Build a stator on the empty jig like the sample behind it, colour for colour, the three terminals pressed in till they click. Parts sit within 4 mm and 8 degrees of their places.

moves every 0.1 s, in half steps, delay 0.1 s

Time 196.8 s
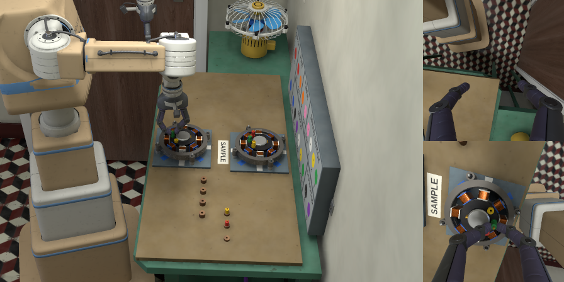C542 R481785584500600500401500483006t500489646i500512646e486688538 L454766684500600500485500599089t500553646i500448647e423671719

R498502496
hold
hold
hold
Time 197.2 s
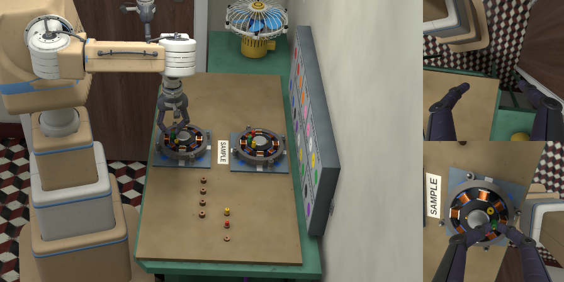C542 R481786584500600500401500483006t500489646i500512646e486688538 L454766684500600500485500599089t500553646i500448647e423671719

Rt500504498i500494497
Rt500499500i500499500
Rt500498500i500502500
Rt500496500i500504500
Rt500493500i500507500
Ri500505500
Rt500497500
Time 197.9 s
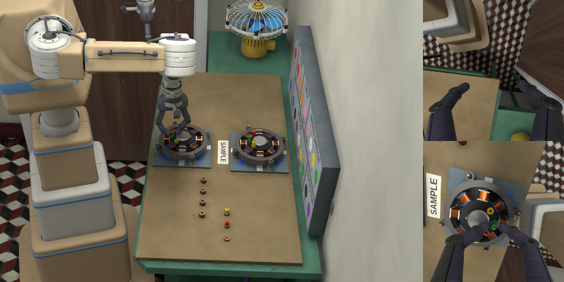C542 R481786584500600500401500483018t500483646i500517647e486688538 L454766684500600500485500599089t500553646i500448647e423671719

R497496499
R500486496501502497500
R504468487501506497500
R517464462500520500500
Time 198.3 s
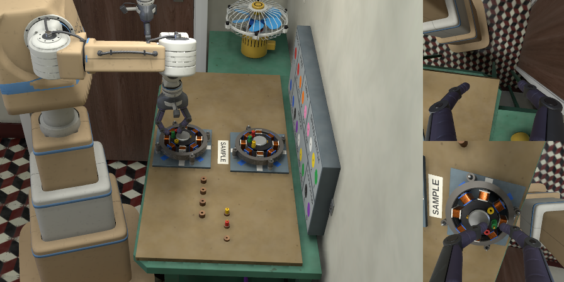C542 R481784583501600500401501484021t500481646i500519647e486688538 L454766684500600500485500599089t500553646i500448647e423671719

R534476429501540502500e504478433
R545490406501556502500e501488412
R546498401500564500500
R545502403500568500500
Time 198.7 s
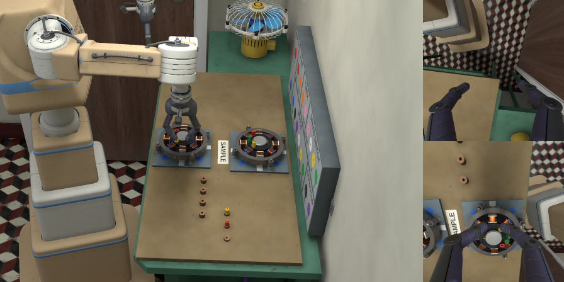C542 R489780567500600500401500517021t500481646i500519647e486683524 L454766684500600500485500599089t500553646i500448647e423671719

R544500409500568500500
R542504414498568501500
R539506418497570499500
R539506418499570498500
